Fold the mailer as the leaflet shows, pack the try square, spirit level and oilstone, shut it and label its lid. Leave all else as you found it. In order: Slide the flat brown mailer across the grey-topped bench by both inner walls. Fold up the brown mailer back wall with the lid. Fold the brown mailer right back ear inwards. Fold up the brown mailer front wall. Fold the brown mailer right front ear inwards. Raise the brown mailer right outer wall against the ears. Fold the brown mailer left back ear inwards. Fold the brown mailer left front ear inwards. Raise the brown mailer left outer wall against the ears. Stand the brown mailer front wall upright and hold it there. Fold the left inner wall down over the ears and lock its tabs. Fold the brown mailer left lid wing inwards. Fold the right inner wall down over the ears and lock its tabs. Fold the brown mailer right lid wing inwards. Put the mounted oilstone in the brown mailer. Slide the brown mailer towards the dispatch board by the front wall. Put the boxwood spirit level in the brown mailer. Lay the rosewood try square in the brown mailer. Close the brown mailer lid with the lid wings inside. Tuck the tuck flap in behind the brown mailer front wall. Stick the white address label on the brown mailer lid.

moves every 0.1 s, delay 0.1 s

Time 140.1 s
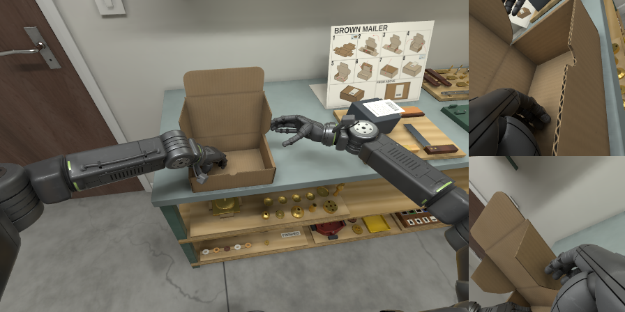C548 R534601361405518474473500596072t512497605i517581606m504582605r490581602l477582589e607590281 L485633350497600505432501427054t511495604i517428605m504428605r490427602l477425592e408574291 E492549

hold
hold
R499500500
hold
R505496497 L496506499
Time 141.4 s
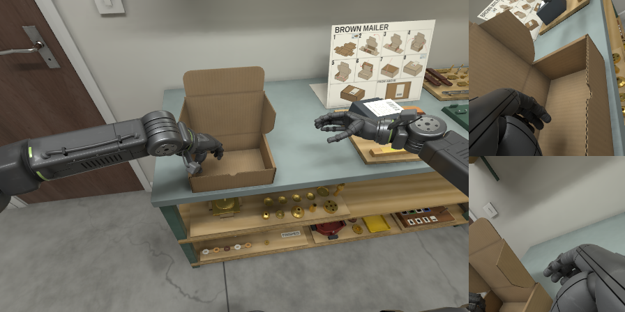C549 R567596354409538485485504599066t513501605i517579606m504579605r490581602l477578591e622574265 L480609341497600505432502427053t512494605i518428605m504428605r490427602l477425592e399562287 E492549

R563501490501509480500e517446479 L453465481
R563501490501509480500 L446474488498501498500t500504500i500496500m500496500r500496500l500497499
R562501490501509480500 L446481496497502494500
R562500490500509480500e502444492 L450486504496503489500
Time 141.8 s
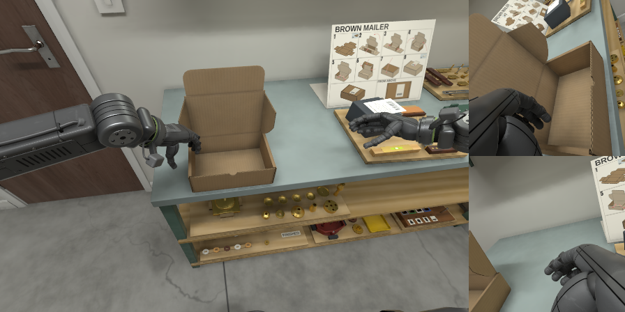C549 R587596352417555494496505600068t513499604i517580605m504580605r490581602l477578591e627554259 L465600337500600504431503427059t512496605i518425605m503425605r490424602l477423591e387557276 E492549

R563501490500509480500e500459489 L456490510495503484500
R563501489500509480500e500474486 L459492515494503481500
R564502489501510480500e501485485 L462493518493503479500
R563502489501510480500e502493487 L462493519493504479500
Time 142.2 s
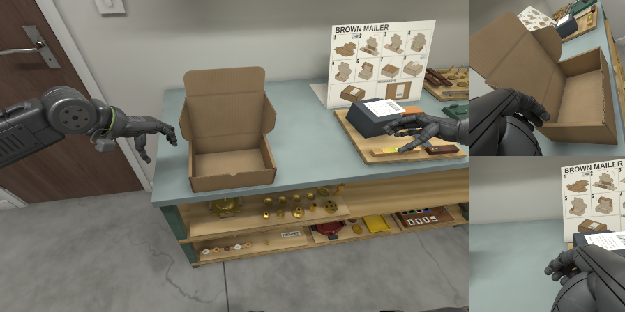C549 R609598349431573502508504600068t513499604i517580605m504580605r490581602l477578591e627542255 L452598341520598497430512430061t512497605i518424605m503424605r490423602l477423591e382559267 E492549

R563502490500509480500e501496488 L463493519494504479500
R562503490500509480500 L463494519494504478500
R562503490500509480500 L464494519494504478500
R561503490500510480500 L466495518494504479500
